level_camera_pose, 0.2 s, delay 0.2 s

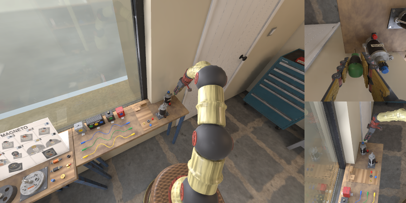R 236 788 791, -16 94 30, -89 0 -46, 31. Camera 952, 0 76 64, 100 0 0
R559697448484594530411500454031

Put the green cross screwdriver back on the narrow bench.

R561702443486596526411499454018
